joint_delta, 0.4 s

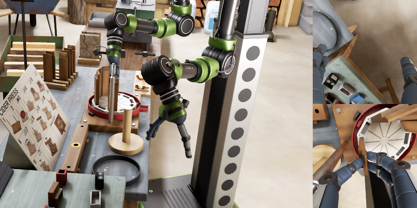R joints -17 -11 115 30 -81 129, 390 -72 203, -3 -3 -100, -34 -94 4, 3, tips 0 -11 145, 12 10 146, -12 10 147. L joints 29 -4 108 -41 -102 -99, 355 453 211, 0 0 -100, -50 86 0, 126, tips 0 75 145, 12 -74 147, -12 -74 147. Torso joints 738. Base. Camera 838 1478 905, -34 -83 -44, -93 35 8

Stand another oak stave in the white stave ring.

R535511551508432503508t500497499i500504499m500505499 L500500501500500500500 B500500500
